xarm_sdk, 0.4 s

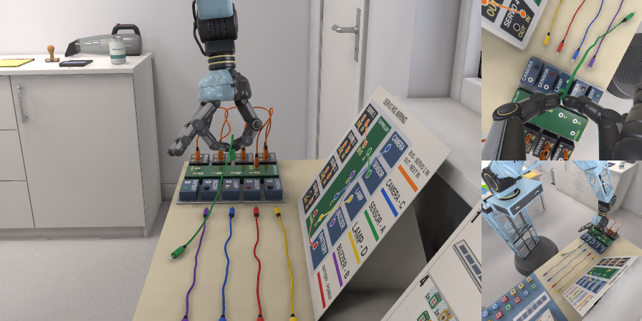R 665 173 108, 0 -27 -96, -100 -5 2, 2, tips 0 -14 158, 30 126 156, 0 11 160, -30 124 158. Base. Camera 339 -862 463, 30 89 -33, 95 -33 -2
arm.set_servo_cartesian([665.2, 173.3, 107.9, 179.0, -15.4, -86.8])
arm.set_gripper_position(12)
arm.move_thumb(0.0, -14.4, 158.5)
arm.move_index(30.3, 125.7, 155.7)
arm.move_middle(0.0, 11.1, 160.3)
arm.move_ring(-30.3, 124.0, 157.6)
base.move(0.0, 0.0, 0.0)

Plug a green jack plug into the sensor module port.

arm.set_servo_cartesian([704.1, 174.8, 70.0, 179.5, -15.7, -79.0])
arm.set_gripper_position(0)
arm.move_thumb(0.0, -0.8, 149.1)
arm.move_index(30.3, 125.9, 155.5)
arm.move_middle(0.0, -9.2, 146.4)
arm.move_ring(-30.3, 126.3, 155.5)
base.move(-0.1, 0.0, 0.0)
